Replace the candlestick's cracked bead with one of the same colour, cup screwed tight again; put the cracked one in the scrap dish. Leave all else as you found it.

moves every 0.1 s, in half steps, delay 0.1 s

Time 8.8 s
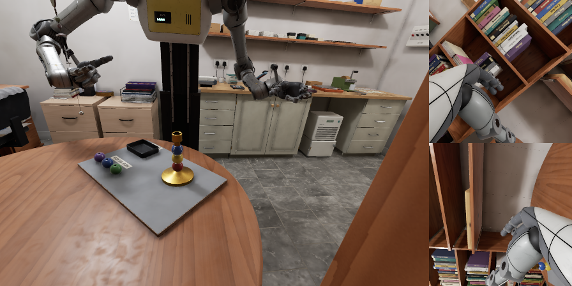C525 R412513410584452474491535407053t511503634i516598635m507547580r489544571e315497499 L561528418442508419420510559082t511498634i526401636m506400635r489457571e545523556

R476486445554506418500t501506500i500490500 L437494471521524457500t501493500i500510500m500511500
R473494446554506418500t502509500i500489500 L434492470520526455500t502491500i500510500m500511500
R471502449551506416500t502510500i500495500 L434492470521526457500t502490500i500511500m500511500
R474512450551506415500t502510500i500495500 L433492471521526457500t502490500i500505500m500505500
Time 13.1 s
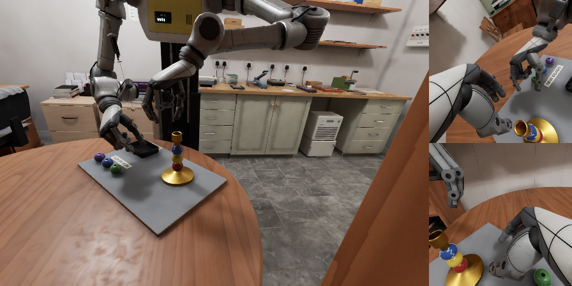C525 R446569383570571490486500401026t514521634i516580636m507547580r489544571e369539489 L470543379500600500586500551042t514478634i525420635m507420635r489456571e571480428

Re428460440
Re434458438
Re442456436
Re458462445 L501498502
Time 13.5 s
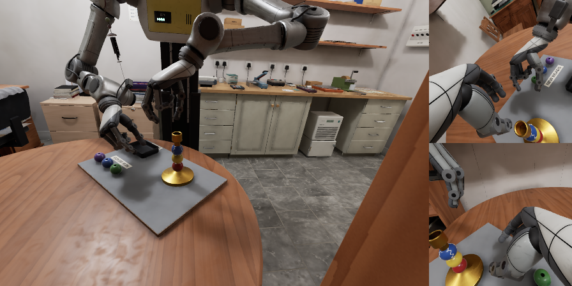C525 R446569383570571490486500401026t514521634i516580636m507547580r489544571e354531477 L470543379500600500586500551042t514478634i525420635m507420635r489456571e571480428

hold
hold
hold
R522510503501498497500 L504500505500522500500t500497500i500502500m500502500
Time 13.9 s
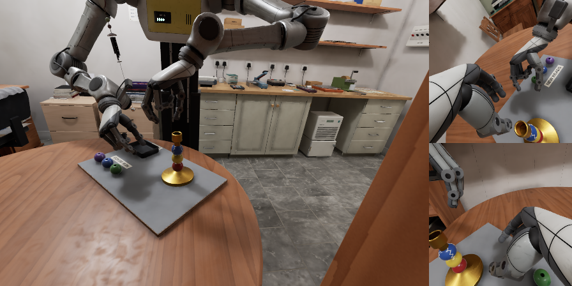C525 R446569383570571490486500401026t514521634i516580636m507547580r489544571e348526471 L470543379500600500586500551042t514478634i525420635m507420635r489456571e571480428

R546522503 L506504506500546500500i500501500m500501500
R562530502501496497500e552524486 L510506503500566500500t501487498i500505499m500505499r500500498
R570534501501496496500e558524484 L510506503500578500500t500499500i500502500m500502500r500501500
R573536502502496495500e566526488 L504504501500586500500t500495499i500502500m500502500
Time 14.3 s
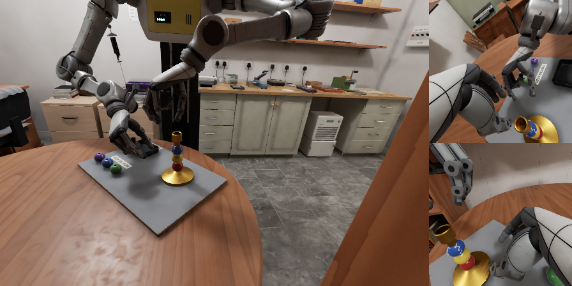C525 R454573383571570492488501401026t514521634i516580636m507547580r489544571e355530470 L471544380501600500597499523034t515473634i525422635m507422635r489456571e570470423

R573534504502496495500e569524491 L501504504500590500500t499505501i500500501m500500501
R565536503501496497500 L501502508502596499500
R547538503501496497500 L503504509502600499500
R529534503 L503508508502604499500
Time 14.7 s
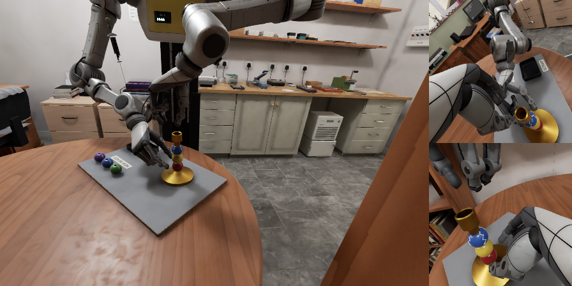C525 R470581383574567495491503400026t514521634i516580636m507547580r489544571e369535468 L472546380501600499591499459033t515473634i525424636m507424635r489457571e560464415

R514528504 L503510508502606499500
R505522502 L503510508502604499500e400510469
R501518502 L505510507501604497500e404498474
R501512502 L505510507499604496500e410498478
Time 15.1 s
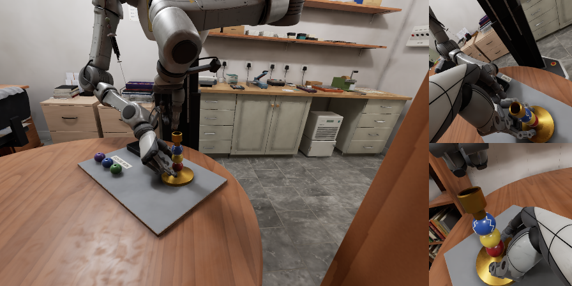C525 R474588383574567496492503400026t514521634i517580636m507547580r489544571e376537470 L473548381499600500537500407034t514474634i525424636m507424635r489457571e542468409

L505508507499604498500e420498483
Ri499501500 L504508505501604497500e433494490
L506508504499604498500
L504508505499604498500e461482492
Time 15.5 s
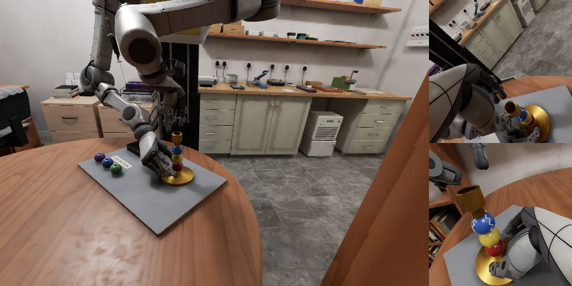C525 R474588383575566496492503400026t514521634i517580635m507547580r489544571e376538470 L474550382499600500462500407034t514474634i525424636m507424635r489457571e527467405

L504506505499604498500e464462489
Rt500499501i498502500 L504504505499596498500
L505502502499574498500
L505508502499548498500
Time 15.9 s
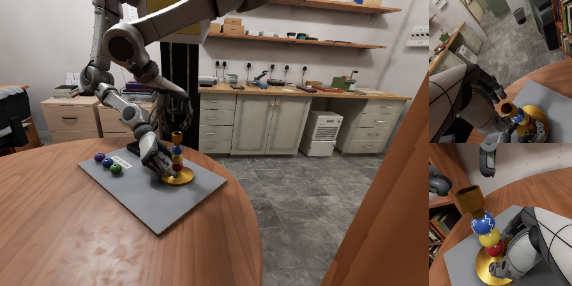C525 R474588383575566496492503400026t514521634i517580635m507547580r489544571e376537470 L475552383499600500409500458034t514474634i525424636m507424635r489457571e521461403

L503520501e492504501
L501528502
Rt500498500 L501526502498500501500
Ri498502500 L503518501
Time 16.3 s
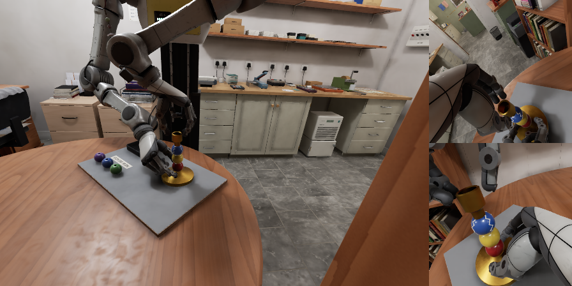C525 R474588383575566497493503400026t514521634i517580635m507547580r489544571e376537469 L475556383500600500402500478034t514474634i525424636m507424635r489457571e519462403

hold
hold
hold
Ri498503500
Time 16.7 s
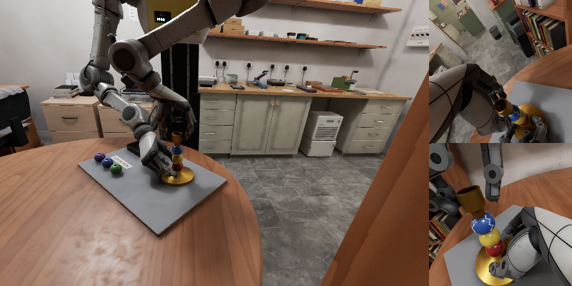C525 R474588383575566496492503400026t514521634i517580635m507547580r489544571e376537469 L475558383500600499402500478034t514474634i525424636m507424635r489457571e519464404

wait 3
L503498501t501496500i500504500m500503500
Ri497503501 L503498501500498500500t501494500i500506500m500505500
L503498501i500506500m500505500
L503498501500498500500t501495500i500506500m500505500
Rt500498500 L503498501500496500500t500501500i500501500m500505500
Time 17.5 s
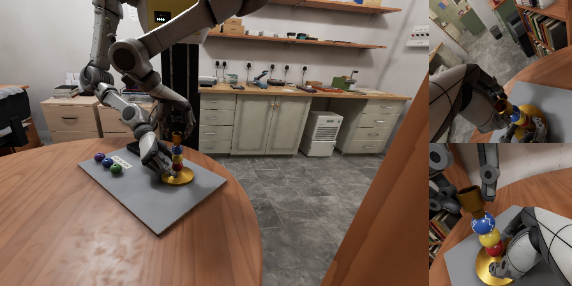C525 R474588383575566496492503400026t514521634i516580636m507547580r489544571e376537469 L476558383500600499403500477025t515470634i526428636m507428635r489457571e519463404

L503500501500492500500i500500499m500502500
Ri498504500 L503500501500480500500t501490497i499507498m500503498r500499499
L503500503500466500500t502482495i499510497m500505497r500500497
Ri498505500 L503498501500438500500t502484496i499509498
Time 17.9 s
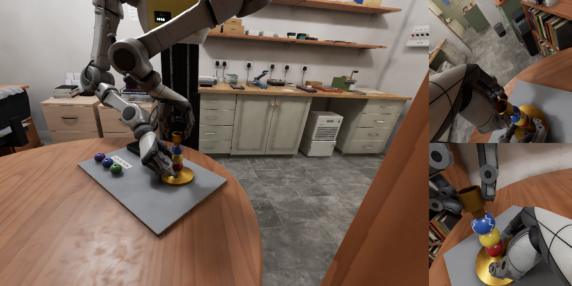C525 R474588383575566496492502400026t514521634i516579636m507547580r489544571e377538470 L476558384500600500405500470024t515470634i526430635m507431635r489457571e520464404

Ri497505500 L503498501501410502500t502482495i498509498m500505498r500500497e510520505
L503498503501396502500t502480494i498510497m500506498r500500497
L503498503500394500500t502478493i498511496m500507497r500500497
Ri497506500 L501500504500394500500t502475492i498512496m500508497r500499497e543514508
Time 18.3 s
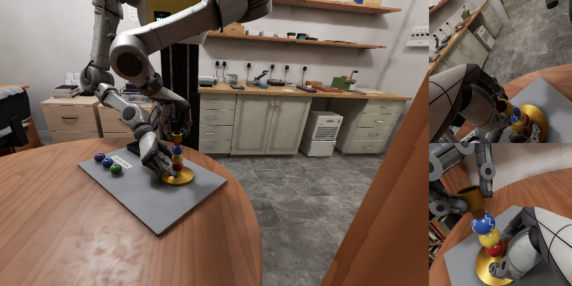C525 R474588383575566496492503400027t514521634i516580635m507547580r489544571e376538470 L476558383500600499438499422022t515469634i526431636m507432634r489457567e522468405

L501498504501394502500t503475492r500499497
L501498504501394502500t503476492m499507497r500499497e574510517
L501498504501394502500t503476492r500499497e581502519
Rt500499501 L501498504501394502500t503476492
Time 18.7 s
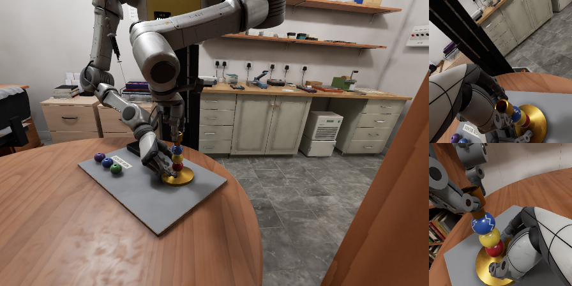C525 R474588383575566496492503400027t514521634i516580635m507547580r489544571e376538470 L476558383501600499512499401021t515470634i526432635m507433634r489456563e534471407

L501498504501394502500t503475492m500506498r500499499
Ri498507501 L501498502499394503500t503476492r500498499e598494538
R501512502501502502500 L499500503499396503500t503475492
L501500502499406503500t503475492e569476529
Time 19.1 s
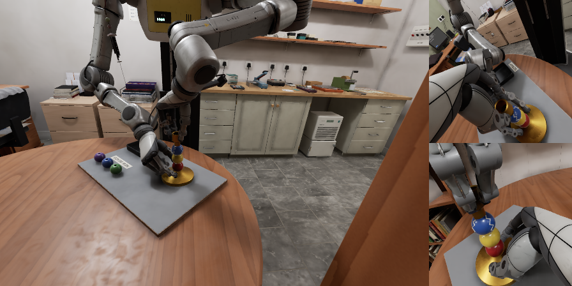C525 R474588383575566496493503400026t514521634i516580635m507547580r489544571e376537469 L476558383502600500579498439021t515469634i526432635m506433634r489454560e554470413

Ri497507500 L501500502499416503500t502476492
L499500503499424503500t502475492e544488523
L498500505499428503500t502476492m500507497e549542544
Rt499497500 L498500505499428503500t502476492
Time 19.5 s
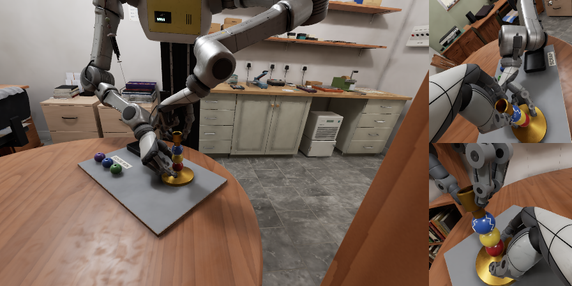C525 R474588383575566496492503400026t514522634i516581635m507547580r489544571e376538470 L476558383502600501600498499021t515469634i526431635m506433635r489453560e566465419

L498500505497422503500t502476492
L495500504496410501500t502476492
R499512503 L497500503496398501500t502476492
Ri498507500 L496498501496394501500t502476492
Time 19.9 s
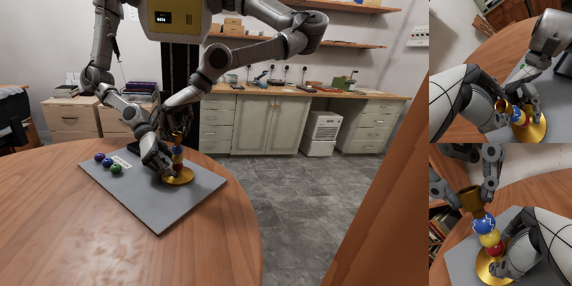C525 R474588383575566496492503400027t514521634i516580635m507547580r489544571e376538470 L476558383501600501584499555021t515469634i526432635m506433634r489453560e573487434

L496498501498394501500t502476492
L496498501497394499500t502476492
L498498501497392499500t502476492e398586523
Ri498506501 L498498501497392497500t502476492
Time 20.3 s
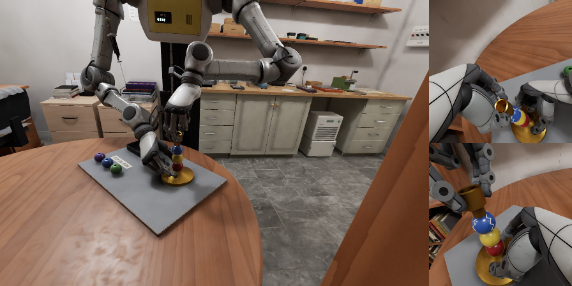C525 R474588383575566496492503400026t514521634i516581635m507547580r489544571e376538470 L476558383499600501520499598021t515469634i526431635m506433634r489453560e562512446

L498498501499394496500t502476492
Rt499496500 L498498501499394498500t502476492e370546503
L498498501499410496500t502476492
L498498501499450496500t502476492
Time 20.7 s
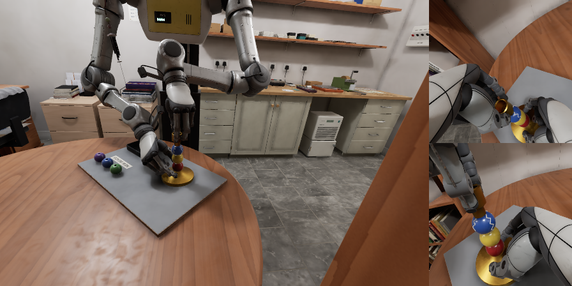C525 R474588383575566496492502400026t514522634i516581635m507547580r489544571e377538470 L476558383498600500444499583021t515469634i526431635m506433634r489453560e537526449

Lt502476492
Lt502476492
Lt502478493m500506498
Lt501487497i499507499m500503499
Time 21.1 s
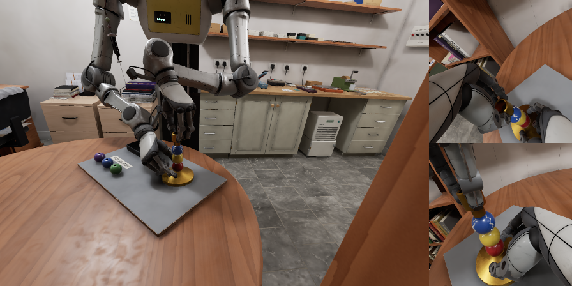C525 R474588383575566495492502400027t514521634i516581636m507547580r489544571e377538470 L476558383500600500427500569021t515469634i526431635m506432635r489453560e529527449

L498498501t500498500i500501500m500501500
L499498503500502500500t500501500i500500499m500500499
Ri498506500 L497500503500506500500i500500499m500500499
L497500503500512500500t500501500i499500500m500499500
L499498503500520500500t500501500i499500500
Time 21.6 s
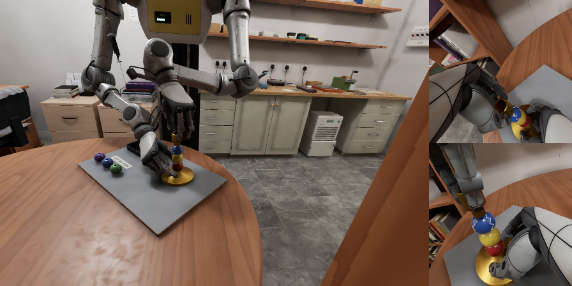C525 R474588383575566495492502400027t514521634i516581635m507547580r489544571e377538470 L476558383500600500429500570024t515470634i527429635m506430635r489453560e529527449

L500498500500540500500t499504500i500497500m500497500
L500500500500572500500t499505500i500495500m500494500r500502504e590470492
Rt499497501 L503500501501596502500i500495500m501493500r500501505
Rt500500501i499500500 L505500502501606502500i499498500m501496500r500501506e626440490
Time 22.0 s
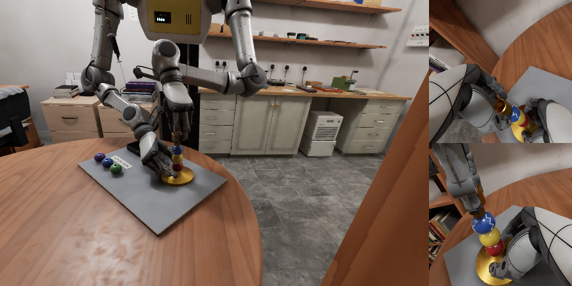C525 R474588383575566496492502400027t514521634i516581635m507547580r489544571e377538470 L475558383501600499454501589032t515473634i526425636m506426635r489454561e540524449

Rt500506499i500494499m500500498r500500498 L504498501501606502500m500499500r500501506
Rt501508499i501491499m500500496r500500497 L503498501501606502500m500501500r500501505e605414478
Rt500507499i500493499r500500497 L502498499501606502500r500501504
Rt500506499m500500497r500500497 L502498499501608504500
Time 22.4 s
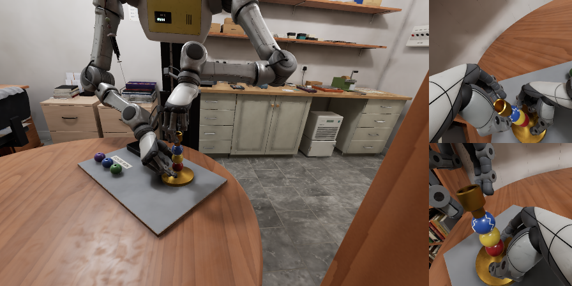C525 R474588383575566496492503400027t514521634i517580635m507547578r489544569e376538470 L476558384501600500531500595037t514475634i525423636m507422635r489456569e564510445

Rt500506499i500494499m500500497r500500497 L503498501503606503500
Rt500505500i500495500m500500497r500500497 L502496499503602503500
Rm500500497r500501498 L501496497503594503500
L502496495501582502500
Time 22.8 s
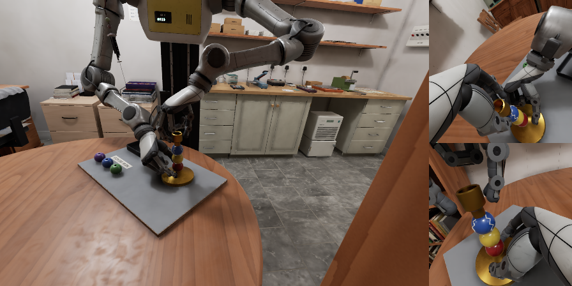C525 R474588383575566496492503400027t514521634i517580635m507547574r489544565e376538470 L476559384501600500589499545036t514475634i525423636m507423635r489456571e573484432

Rt500505499 L504496492500572500500
Rt500504499i500497499m500500501r500500501 L502496495502570499500e451462456
Rt500503500i499498500m500500502r500500502 L499496498502584499500
Rm500500503r500500503 L498496505504600501500
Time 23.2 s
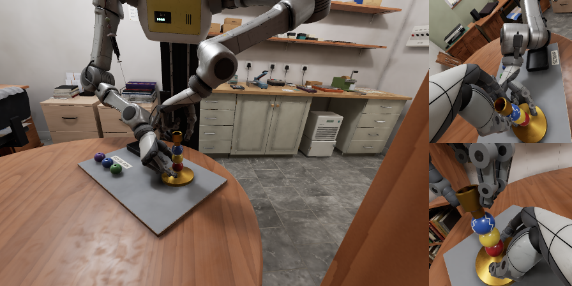C525 R474588383575566496492503400027t514521634i517580635m507547572r489545564e377538470 L477559383501600499600499490036t514475634i525423636m507423635r489456571e565464418

Rt500503500i500497500 L495494504504606501500
Rm500500502 L494496502502608499500
Rt500502500i500498500 L494498500501608497500e395510465
Rr500499501 L496498501501608497500
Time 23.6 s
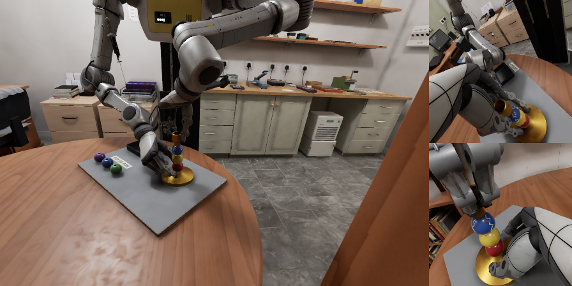C525 R474588383575566496492503400027t514521634i517580636m507547575r489545567e376538470 L476558383499600499565500424036t514475634i525423636m507423635r489456571e550471412

Ri499499500m500500501 L499498503501608497500e397496472
L498498501501606497500e403484477
Rt500501500m500500501r500500501 L498498501499606496500e412478480
Rm500500501 L500498500499606496500
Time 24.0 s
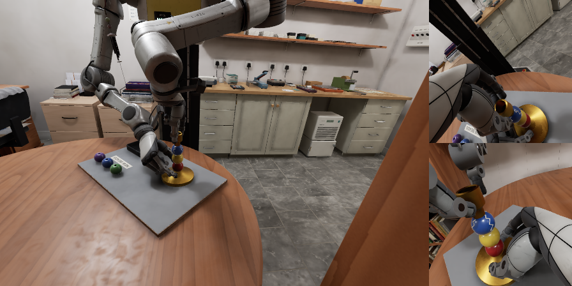C525 R474588383575566496492503400027t514521634i517580636m507547577r489544568e376538470 L476558383498600500492500400036t514475634i525423636m507423635r489456571e530469406

Rm500500501r500500501 L501498502499608496500
L501498502499608498500e464482494
Rm500500501r500500501 L501498502499608498500
L499498503499600498500
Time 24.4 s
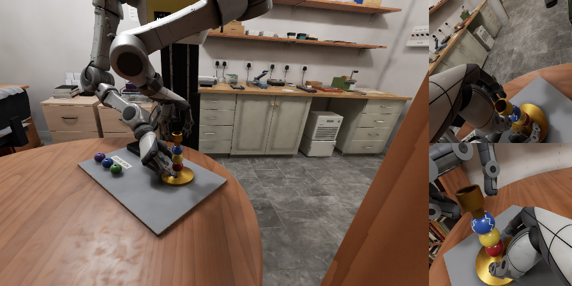C525 R474588383575566496492503400027t514521634i517580636m507547578r489544569e376538470 L476558383499600500423499436036t514475634i525423636m507423635r489456571e520465404

L501498502499562498500
L501500502499522498500
L503500501
hold
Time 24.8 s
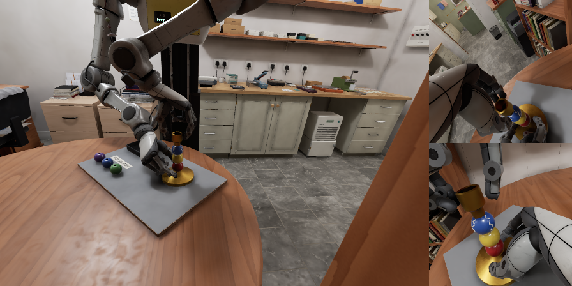C525 R474588383575566496492503400027t514521634i517580636m507547578r489544570e377538470 L475558383500600500402500479036t514475634i525423636m507423635r489456571e519463404

Lt500498500i500503500m500502500
Lt501494500i500506500m500505500
L501500502500498500500i500506500m500505500
L501500502500496500500t501495500i500506500m500505500
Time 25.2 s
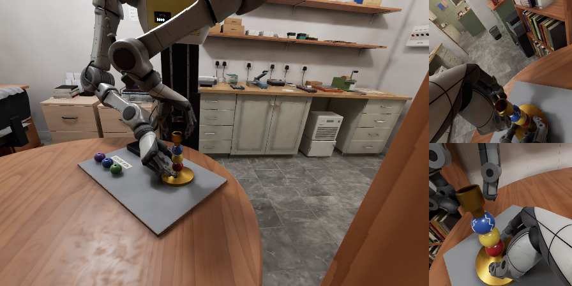C525 R474588383575566496492503400027t514521634i517580636m507547578r489544570e376538470 L476558383500600500402500478029t515472634i525427636m507426635r489456571e519463404

L503498501t501496500i500501500m500505500
L503498501500496500500t500501500i500501499m500505500
L503500501500492500500t500498499i500504499m500501500
L503500501500482500500t501490498i499507499m500502499r500500499
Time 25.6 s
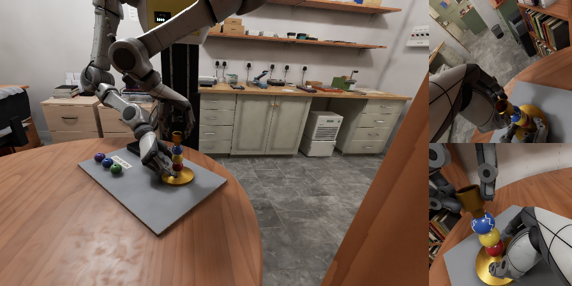C525 R474588383575566496492503400027t514521634i517580636m507547578r489544570e376538470 L476558384500600500403500475025t515471635i526429636m507431636r489456571e519463404

L503500501500466500500t502485496i499508498m500504497r500500497
L503500501500436500500t501485496e501512504
L503500503500410500500t501485496i499508498m499504498r500500497
L503498503500398500500t502483496i499509498m499504499r500500497
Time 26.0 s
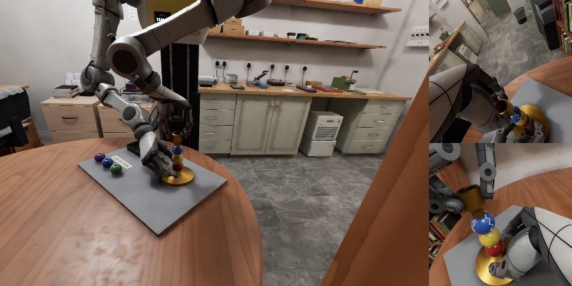C525 R474588383575566496492503400027t514521634i517580636m507547578r489544570e377538470 L476558384500600500418500443022t515470634i526431636m507432634r489456568e519465404

L503498503500394500500t502481495m500505499r500500497e535520509
L501498504501392502500t502480494i498509497r500499497e545512508
L501500504501392502500t502480494r500499497
L501500504501394502500t502481494r500499497e573508515
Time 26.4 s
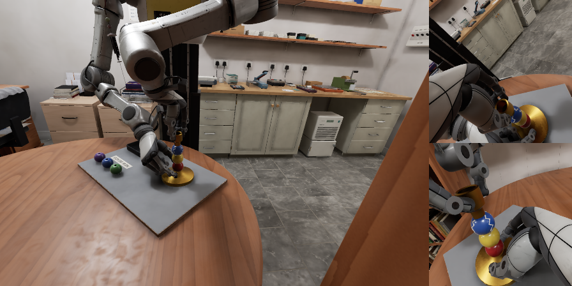C525 R474588383575566496492503400027t514520634i517580636m507547578r489544570e377538470 L476558383500600500483500401021t515470634i526432636m507433634r489455564e526468405

L501498504501394502500t502480494r500499497
L501498504501394502500t502480495e591502523
L501500504501394502500t502480495r500499498
L501500504499394503500t502480495e594490533
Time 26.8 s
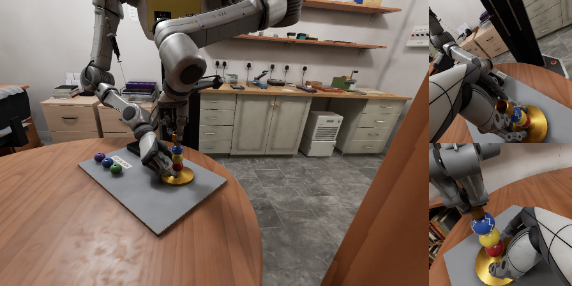C525 R474588383575566496492503400027t514520634i517580636m507547578r489544570e376538470 L476558383501600500557499418021t515470635i526432635m507434634r489454561e543469409

L501500504499396503500t502480494
L499500504501410502500t502480494
L499500503501426502500t502480494e535460509
L499500503499434503500t502481494
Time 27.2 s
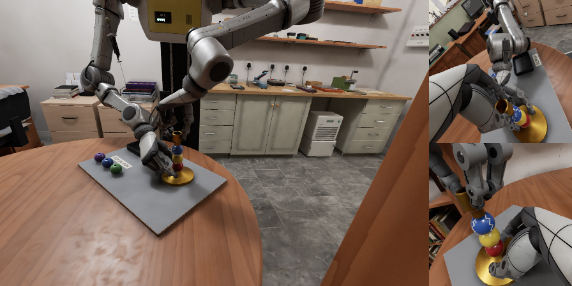C525 R474588383575566496492503400027t514520634i517580636m507547578r489544570e376538470 L476558383501600500597499475021t515470635i526432635m507433634r489454560e560465415

L499500504499438503500t502480494e531484515
L496500508499442503500t502481494e549556544
L496500508499444503500t502481494
L498500505499440503500t502480494
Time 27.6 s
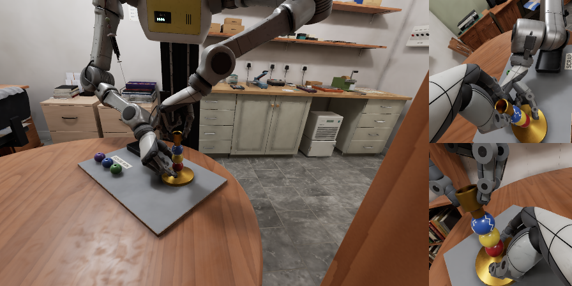C525 R474588383575566496492503400027t514520634i517580636m507547578r489544570e376538470 L476558383501600501598499520021t515470634i526432635m507433634r489454560e568463420

L495500504498424501500t502480495
L495500504498404501500t502481495
L497500503496394501500t502480495
L496500501496392501500t502480494
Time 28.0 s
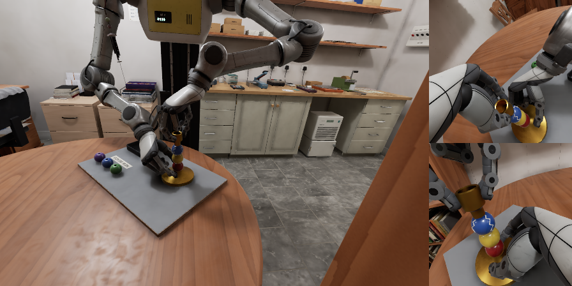C525 R474588383575566496492503400027t514520634i517580636m507547578r489544570e376537470 L476558383500600501568499573021t515469635i526431635m507433635r489454560e573489435

L496500501497394499500t502480494e426606536
L496500501497394499500t502481494
L496500499497392499500t502481494e392580512
L496498501499394498500t502481494
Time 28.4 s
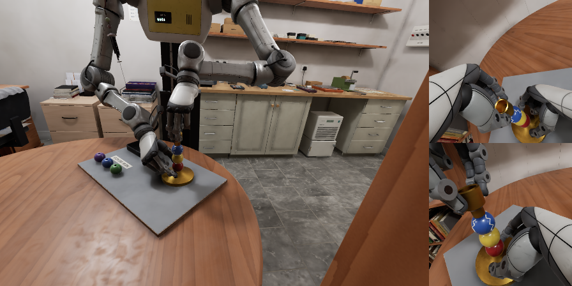C525 R474588383575566496492503400027t514521634i517580636m507547578r489544570e376538469 L477558383499600501497499600021t515469634i526431635m507433635r489454560e559512445

L496498501499398498500t502480494
L496498499499406496500t502480494e370550516
L497498499499434496500t502481494e396538524
L498498501t502480494
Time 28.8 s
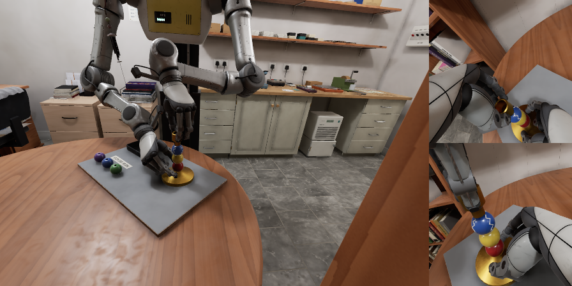C525 R474588383575566496492503400027t514521634i517580636m507547578r489544570e376538469 L476558383499600500432499573021t515469634i526431635m507433635r489454560e534525448

L500498500499494498500t502480494
Lt502481494
Lt502482495i498509498
L497498499t501492498i499504499m500502499
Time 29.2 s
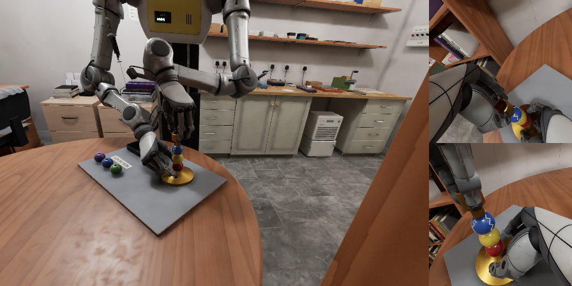C525 R474588383575566496492503400027t514521634i517580636m507547578r489544570e377537470 L476558383500600500427500569021t515469634i526431635m507432635r489454560e528528450

L496498501t500501500i500500499m500499500
L496498501498504501500i500499500
L496498501500508500500t500501500
L498498501500516500500t500501500i500499500m500499500
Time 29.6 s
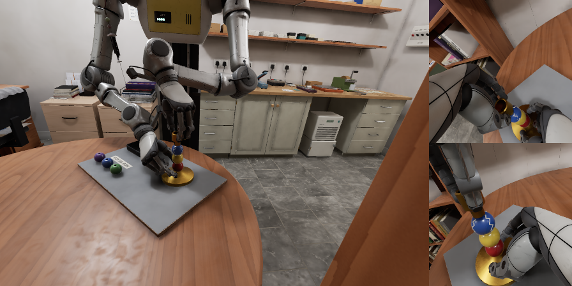C525 R474588383575566496492503400027t514521634i517580636m507547578r489544570e376537470 L476558384500600500429500570025t515470634i526429636m507430635r489454560e528528450

L498500501500526500500t500502500i500499500m500499500
L498500501500554500500t499505500i500495500m500495500r500501502
L500498500500584500500m500493500r500501505e604468494
L503498501501602502500i499497500m500494500r500503507
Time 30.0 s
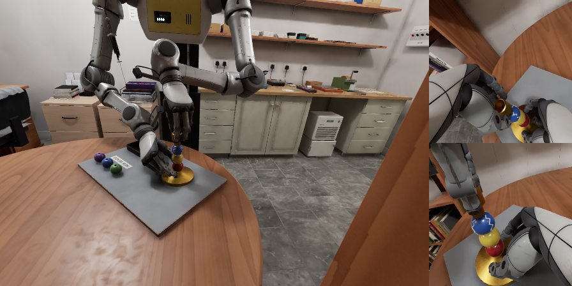C525 R474588383575566496492503400027t514521634i517580636m507547578r489544570e377537470 L475558383501600500453500588032t515474634i526425636m507426635r489454561e535526450

L505498502501606502500m500497500r500502507e626438490
L503498503501606502500m500501500r500501506
L503498501501608504500e603410475
L502498499501608504500
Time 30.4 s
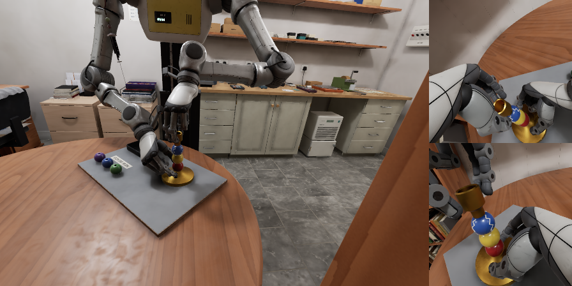C525 R474588383575566496492503400027t514521634i517580636m507547578r489544570e376538470 L476558384502600500529500596036t514475634i525423636m507423635r489457570e560514447

L502498499501606504500
L502498499501604504500
L502496499503600503500
L501494497503592501500
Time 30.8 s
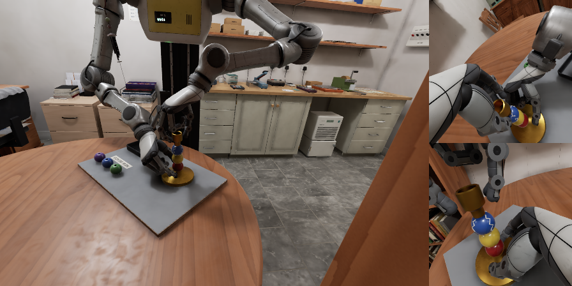C525 R474588383575566496492503400027t514521634i517580636m507547578r489544570e376538470 L476559384501600500588499547036t514475634i525423636m507423635r489456571e573491436

L502494495501580502500
L502496493501574502500
L501496496502580499500e447494463
L496494501502594499500
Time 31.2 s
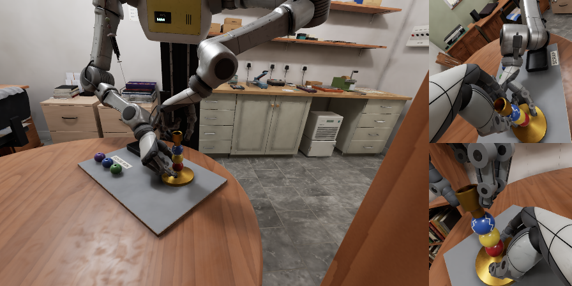C525 R474588383575566496492503400027t514520634i517580636m507547578r489544570e376538470 L477558383501600499599499489036t514475634i525423636m507423635r489456571e567466420

L496496506504606501500
L496496501502608499500
L496498499502608499500e395508460
L496498501501608497500
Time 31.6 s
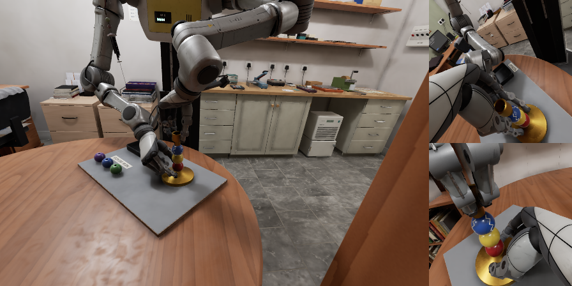C525 R474588383575566496492503400027t514520634i517580636m507547578r489544570e376538470 L476558383499600499564499423036t514475634i525423636m507423635r489456571e553472414

L497496503501608497500
L499498503501608497500e400490474
L498498501501608496500e405476476
L498498501499606496500
